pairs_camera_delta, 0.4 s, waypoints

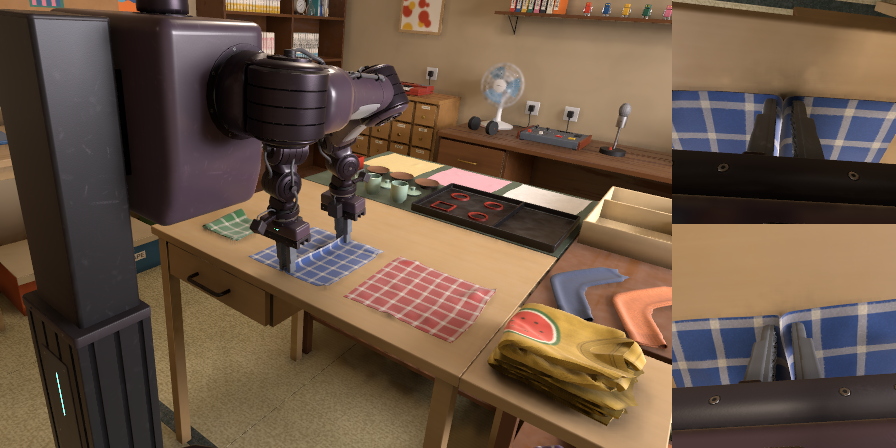R 20 33 1295, 2 87 49, 80 28 -53, 13. L -113 96 1127, 1 88 48, -80 -28 53, 13. Base. Camera 1332, 6 -92 -39

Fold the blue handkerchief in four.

R: position x=-3 y=+7 z=-1 rotation rx=-0.3 ry=-0.2 rz=+0.4 grip=-7 | L: position x=-1 y=+1 z=-2 rotation rx=-0.1 ry=+0.0 rz=+0.0 grip=-13 | base forward=+0 left=+0 turn_left=+0.0
